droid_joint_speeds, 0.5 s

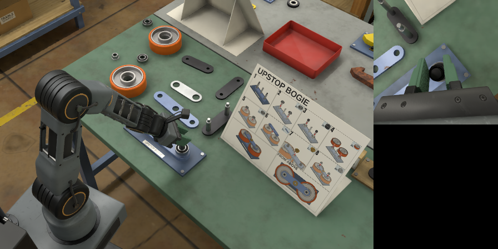R joints 13 11 138 -110 24 -44, 447 -162 110, 50 -50 -71, -71 -70 0, 27. Torso joints 505. Base. Camera -301 -586 1229, 55 30 -78, 48 -88 0

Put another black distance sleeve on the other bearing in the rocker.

[0.00, 0.08, 0.01, -0.17, 0.03, 0.19, 0.83, 0.000, 0.000, 0.000, 0.000]
